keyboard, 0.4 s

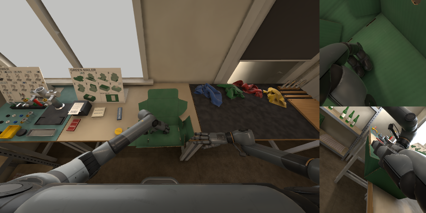R 286 688 229, -39 92 5, -92 -39 8, 28, tips 59 103 74, 33 143 96, 6 152 102, -22 144 97. L -5 743 336, -12 99 0, -99 -12 -6, 78, tips 18 12 122, 27 -81 104, 6 -84 109, -16 -79 105. Base. Head 0 52. Camera 1549, 0 79 62, 100 0 0

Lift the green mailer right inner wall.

R> a9 r2 s5 middle 0 0 1 L> x15
